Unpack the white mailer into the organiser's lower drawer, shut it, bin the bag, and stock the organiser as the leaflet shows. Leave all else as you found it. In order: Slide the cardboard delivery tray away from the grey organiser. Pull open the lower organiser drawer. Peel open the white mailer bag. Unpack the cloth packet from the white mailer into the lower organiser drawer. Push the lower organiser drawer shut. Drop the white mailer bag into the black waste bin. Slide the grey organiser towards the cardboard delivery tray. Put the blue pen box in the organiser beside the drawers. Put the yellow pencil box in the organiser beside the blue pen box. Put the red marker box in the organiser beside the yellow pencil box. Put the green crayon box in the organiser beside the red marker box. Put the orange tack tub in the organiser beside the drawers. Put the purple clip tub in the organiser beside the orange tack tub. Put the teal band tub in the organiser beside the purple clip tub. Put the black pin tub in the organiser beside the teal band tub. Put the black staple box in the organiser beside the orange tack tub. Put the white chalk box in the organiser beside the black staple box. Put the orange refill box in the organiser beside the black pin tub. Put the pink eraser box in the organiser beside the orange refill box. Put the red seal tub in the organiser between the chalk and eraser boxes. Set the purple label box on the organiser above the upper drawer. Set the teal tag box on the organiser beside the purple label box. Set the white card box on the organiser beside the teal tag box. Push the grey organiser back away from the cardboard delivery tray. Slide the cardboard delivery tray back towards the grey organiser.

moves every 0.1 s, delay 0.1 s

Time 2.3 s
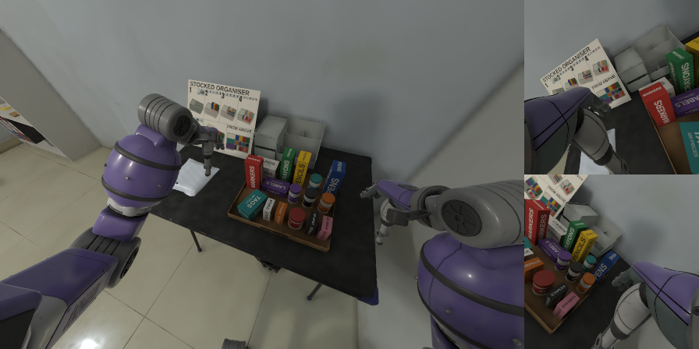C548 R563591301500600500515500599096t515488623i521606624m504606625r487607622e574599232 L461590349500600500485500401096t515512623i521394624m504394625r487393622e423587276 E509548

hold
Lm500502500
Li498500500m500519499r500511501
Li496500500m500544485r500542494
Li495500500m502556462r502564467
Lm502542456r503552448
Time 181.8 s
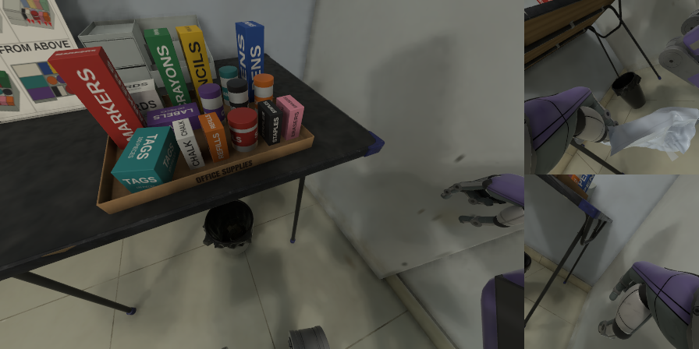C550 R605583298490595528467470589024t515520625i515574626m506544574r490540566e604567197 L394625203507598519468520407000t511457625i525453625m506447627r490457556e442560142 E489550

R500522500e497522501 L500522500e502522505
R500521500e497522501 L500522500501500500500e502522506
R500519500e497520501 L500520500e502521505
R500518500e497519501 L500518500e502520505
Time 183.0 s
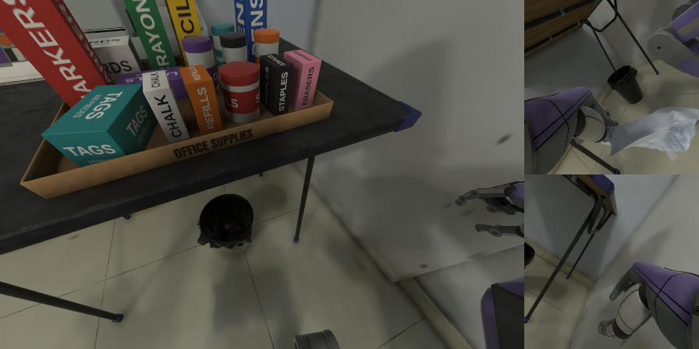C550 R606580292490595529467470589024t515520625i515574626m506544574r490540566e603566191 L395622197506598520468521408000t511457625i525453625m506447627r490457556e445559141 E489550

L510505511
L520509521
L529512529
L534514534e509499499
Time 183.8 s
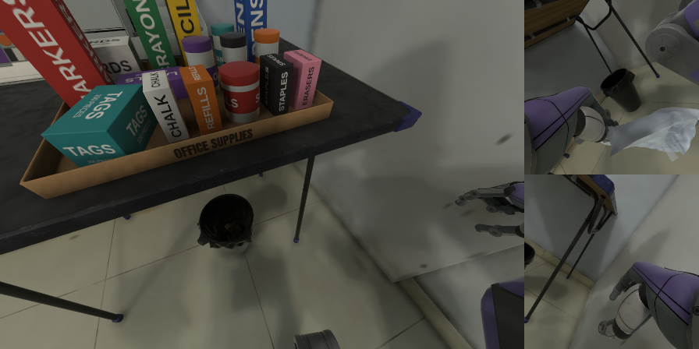C550 R606580292490595528467470589024t515520625i515574626m506544574r490540566e603566191 L416631219507598519468520408000t511457625i525453625m506447627r490457556e447558140 E489550

L536513537501500500500
L535511540502500500500
L532506542503500499500
L530501544504499498500
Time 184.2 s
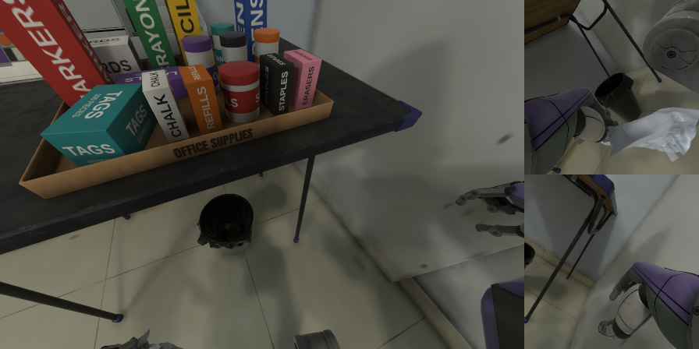C550 R606580292490595528467470589024t515520625i515574626m506544574r490540566e603566191 L432636236507598521468522408000t511457625i525453625m506447627r490457556e444562143 E489550

L525495544505499498500e499525518
L521489545506499498500e498525520
L516483545507499498500e501526522
L513477546508499497500e495524523
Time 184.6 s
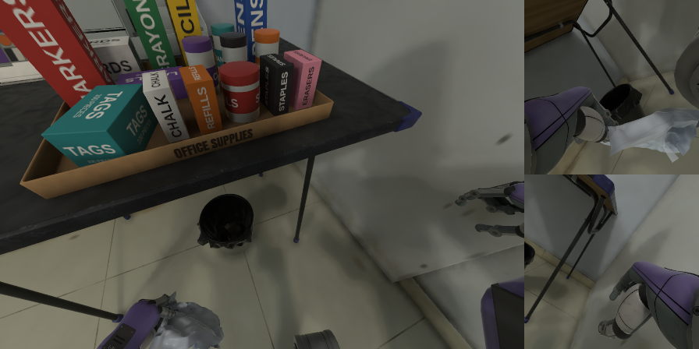C550 R606580292490595528467470589024t515520625i515574626m506544574r490540566e603566191 L443632259509595530470531410000t511457625i525453625m506447627r490457556e445577154 E489550

L509473545509499497500e492521524
L505471543510499497500e497522526
L503470542510499497500
L503471543510498496500e494521530
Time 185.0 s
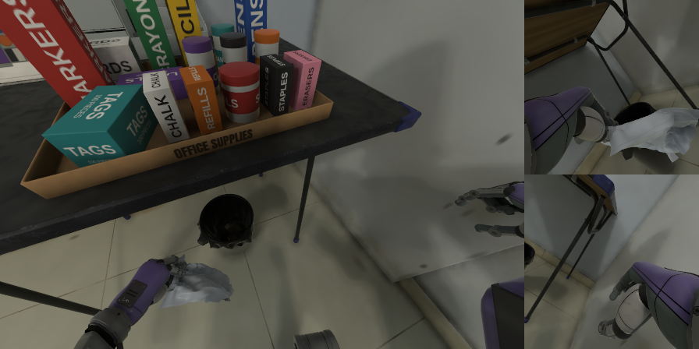C550 R606580292490595528467470589024t515520625i515574626m506544574r490540566e603566191 L445621276512590541473543414000t511457625i525453625m506447627r490457556e443584162 E489550

L503474545509498497500e490519535
L503479546507499498500e495521541
L504484550505500498500e493520547
L504490552504500499500e490517551
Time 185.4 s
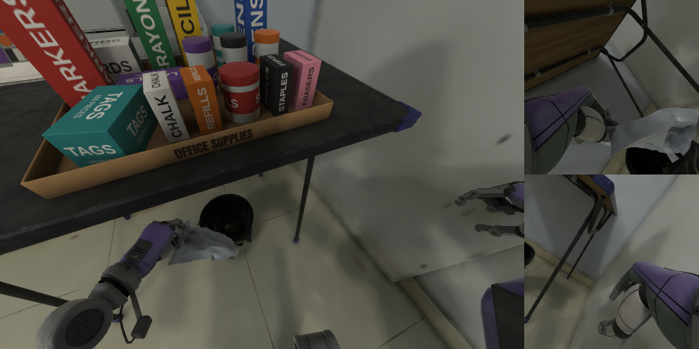C550 R606580292490595528467470589024t515520625i515574626m506544574r490540566e603566191 L447610299515584552477554419000t511457625i525453625m506447627r490457556e440596183 E489550

L504495552e495514552
L504499552e494510553
L504500553e491504552
L503500551e495501550
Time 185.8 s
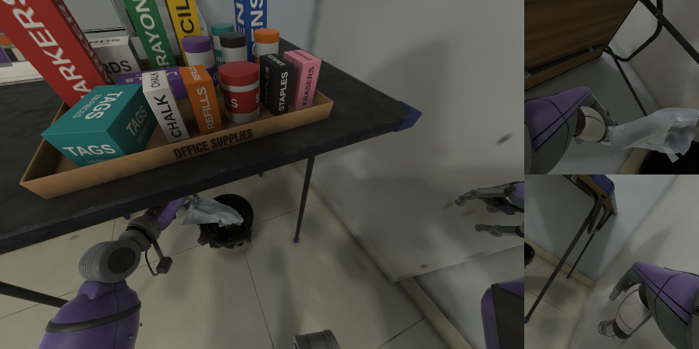C550 R606580292490595528467470589024t515520625i515574626m506544574r490540566e603566191 L449609322516583553476556420000t511457625i525453625m506447627r490457556e436600206 E489550

L503500541e500500540
L503500529e497498528
L501501515e496498514
Le498499504
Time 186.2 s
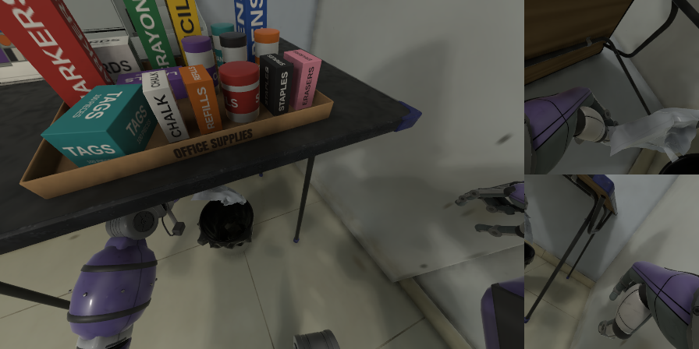C550 R606580292490595528467470589024t515520625i515574626m506544574r490540566e603566191 L450609335515583554476556420000t511457625i525453625m506447627r490457556e435600219 E489550

L500501500
hold
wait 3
L498503500498499504500
L497507500495499509500
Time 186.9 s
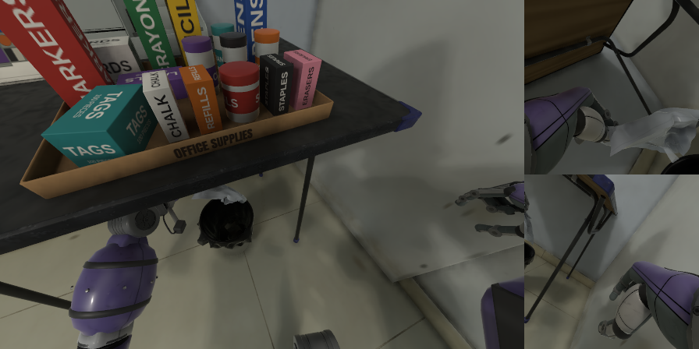C550 R606580292490595528467470589024t515520625i515574626m506544574r490540566e603566191 L450609335515583554476556420000t511457625i525453625m506447627r490457556e435600219 E489550

L497511500492500513500
L497514500491500515500e496498510
L498518501491499516500e493497510
L499523501491499515500
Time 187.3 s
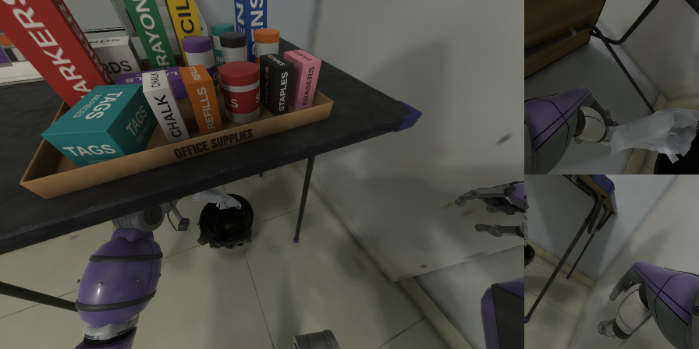C550 R606580292490595528467470589024t515520625i515574626m506544574r490540566e603566191 L448613335500589545468542415000t511457625i525453625m506447627r490457556e435599222 E489550

L504534500492499513500e501498507
L508544500493499509500e502499504
L510546500496500505500e503500502
L511543500498500502500e502501502
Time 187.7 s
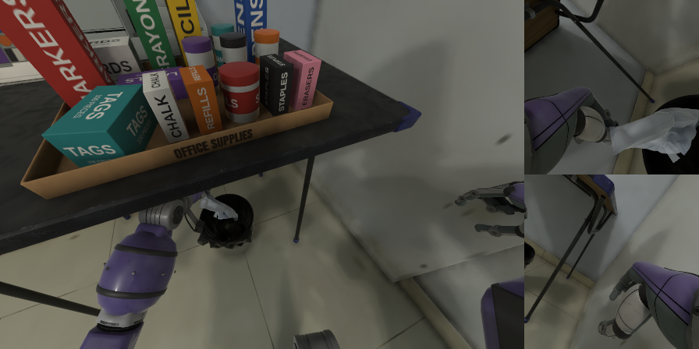C550 R606580292490595528467470589024t515520625i515574626m506544574r490540566e603566191 L449631335481593533463524410000t511457625i525453625m506447627r490457556e435599226 E489550

L510537499e504501501
L510535499e503500502
L510533499e502500504
L508533500
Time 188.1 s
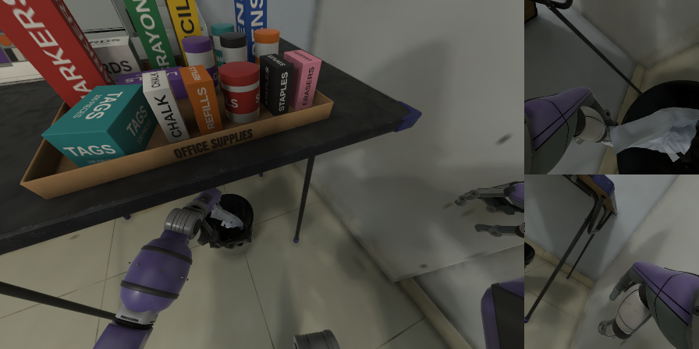C550 R606580292490595528467470589024t515520625i515574626m506544574r490540566e603566191 L453645335480593532463523410000t511457625i525453625m506447627r490457556e436599226 E489550

L508529500
L507523500
L504512500
L501504500
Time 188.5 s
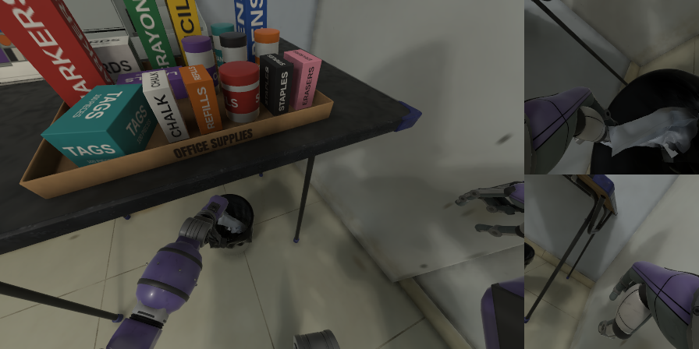C550 R606580292490595528467470589024t515520625i515574626m506544574r490540566e603566191 L456658335480593532463523410000t511457625i525453625m506447627r490457556e440599228 E489550

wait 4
Lt507468486
Lt506480492i497504498m499509494r500501502
Lt504506499i500488501m500492497r500502506
Lt504519500i500475501m500481498r500501507
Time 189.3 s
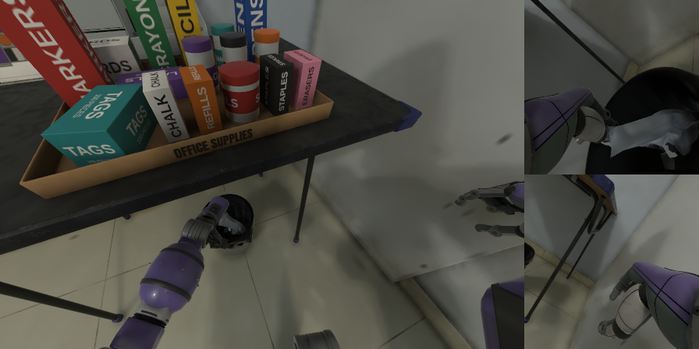C550 R606580292490595528467470589024t515520625i515574626m506544574r490540566e603566191 L457659335481593532463523410000t511457625i524453625m506446627r490458557e441599228 E489550

Lt504524500i500475501r500500506
Lt501523499i499481499m500484500r500501505
Lt500511499i499492499m500493500
Li500498499m500497500
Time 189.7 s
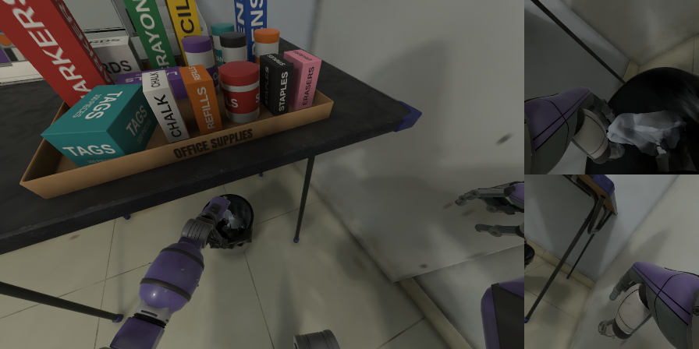C550 R606580292490595528467470589024t515520625i515574626m506544574r490540566e603566191 L457659335480593532463523410038t515480624i524427625m506427625r490459565e441599228 E489550

hold
Lt500499500
hold
hold
L496488492497501499500
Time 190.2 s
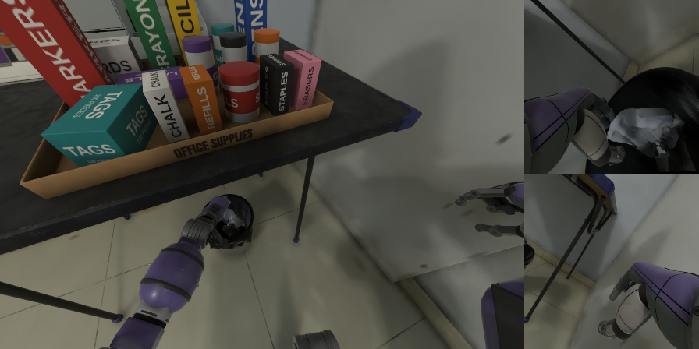C550 R606580292490595528467470589024t515520625i515574626m506544574r490540566e603566191 L457659335480593532463523410041t515481624i524426625m506425625r490460566e441599228 E489550

L493475484493501498500
L492465477491502496500
L492461473490503496500
L489458470489503496500
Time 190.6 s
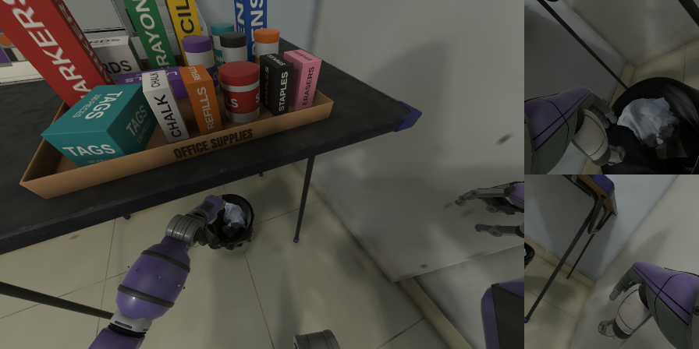C550 R606580292490595528467470589024t515520625i515574626m506544574r490540566e603566191 L454647327485596523462516409040t515481624i524426625m506425625r490460566e433598224 E489550

L489462470489503496500
L493478481493502497500
L498492493
hold
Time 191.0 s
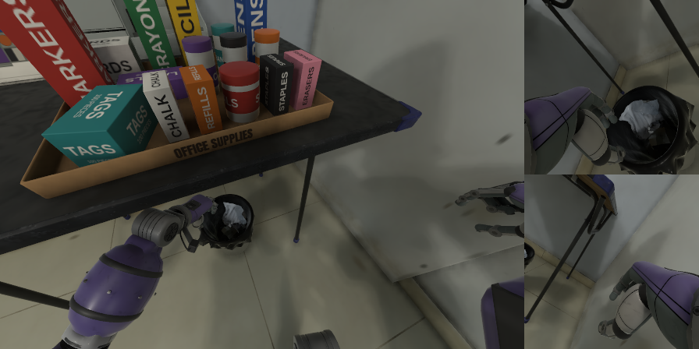C550 R606580292490595528467470589024t515520625i515574626m506544574r490540566e603566191 L451635317490599512459507409040t515481624i524426625m506425625r490460566e422595219 E489550

L500500500499500500500
hold
hold
L490492483495501498500
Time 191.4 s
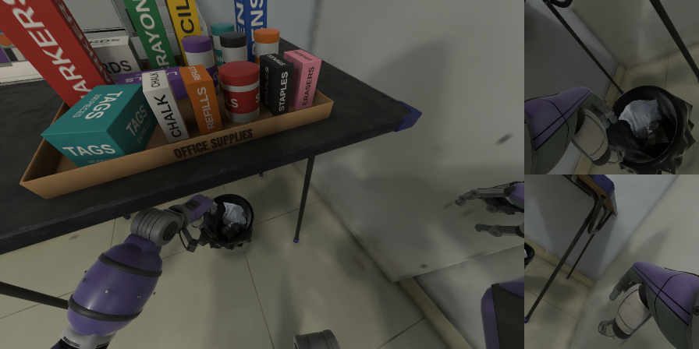C550 R606580292490595528467470589024t515520625i515574626m506544574r490540566e603566191 L451635317490599511459506409040t515481624i524426625m506425625r490460566e422595220 E489550

L480486465490502496500
L475490457489503495500
L474497455488503495500
L473501455488503496500
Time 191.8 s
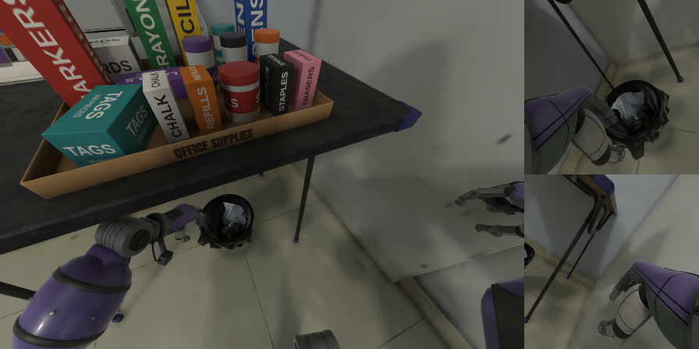C550 R606580292490595528467470589024t515520625i515574626m506544574r490540566e603566191 L443631302495600499456497410040t515481624i524426625m506425625r490460566e413591213 E489550

L472501454489503496500
L472501454490502496500
L473501455491502497500
L474501456493501497500
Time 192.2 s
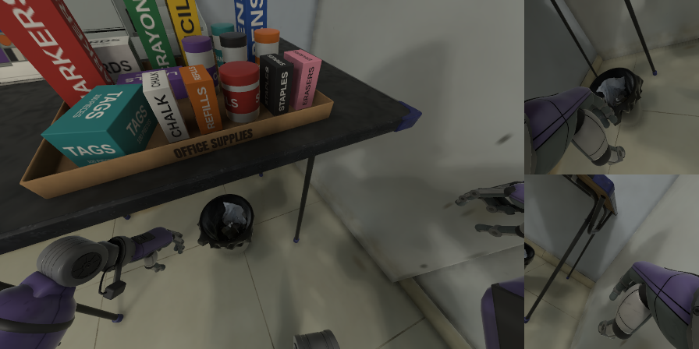C550 R606580292489595529467470589024t515520625i515574626m506544574r490540566e603566191 L430631280501599483452485413040t515481624i524426625m506425625r490460566e398578196 E489550

L473500454495501498500
L473500454e490467460
L474499454500500499500e498469457
L476498454502499499500e507472454
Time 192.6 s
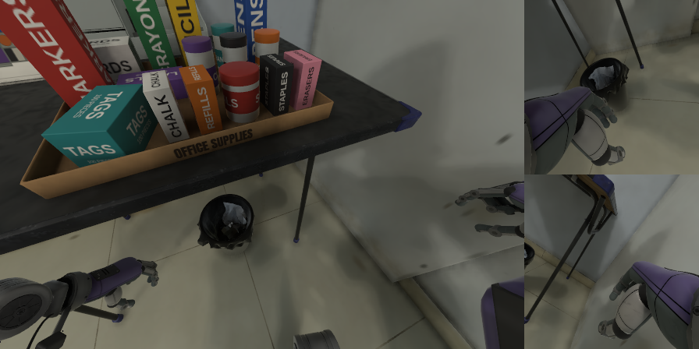C550 R606580292489595529467470589024t515520625i515574626m506544574r490540566e603566191 L420631262503598479451483414040t515481624i524426625m506425625r490460566e394567183 E489550

L475498453504499501500e516475452
L474497452507498502500e528478447
L474497452509497502500e537482449
L474497451511497503500
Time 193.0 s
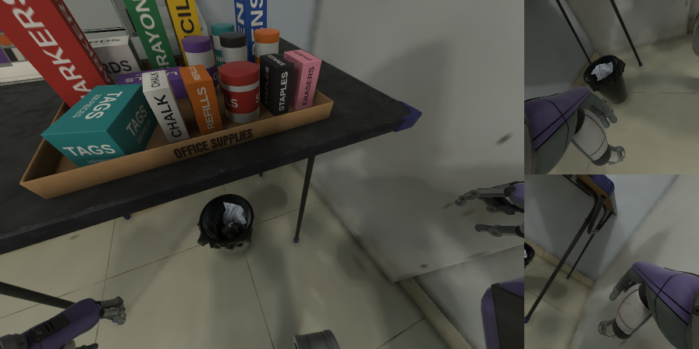C550 R606580292489595529467470589024t515520625i515574626m506544574r490540566e603566191 L409630242503599488453491412040t515481624i524426625m506425625r490460566e401556162 E489550

L474496450512497504500
L475496451513496504500
L475496451514496504500
L476497452513497504500
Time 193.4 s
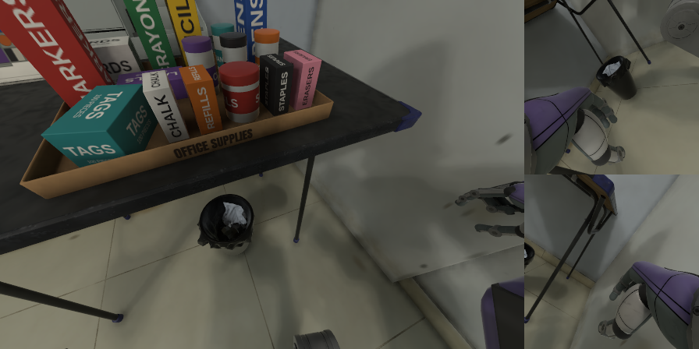C550 R606580292490595529467470589024t515520625i515574626m506544574r490540566e603566191 L398628222498600507458506409040t515481624i524426625m506425625r490460566e421550144 E489550

L477497454512497503500
L482498464510497502500
L487499474508498502500
L494500488
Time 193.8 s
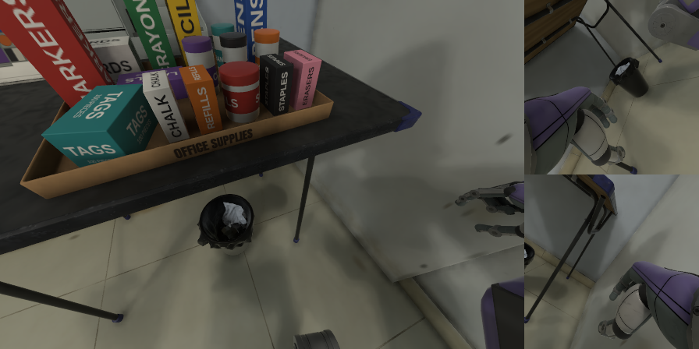C550 R606580292490595528467470589024t515520625i515574626m506544574r490540566e603566191 L388626204492596526462521410040t515481624i524426625m506425625r490460566e438554140 E489550

hold
L500500500
hold
hold
R500498500 L500499500
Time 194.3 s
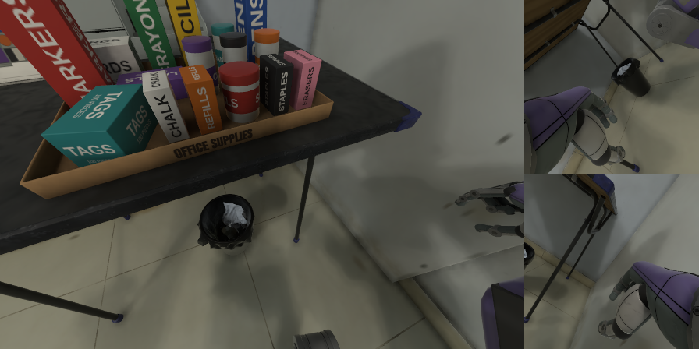C550 R606580292490595528467470589024t515520625i515574626m506544574r490540566e603566191 L388626203492596526462521410040t515481624i524426625m506425625r490460566e438554140 E489550

R500495500e500496499 L500496500e502501500
R500492500501500500500e500492498 L500492500e504500501
R500489500e501489498 L500489500e504497500
R500486499e502487499 L500486500e503493499
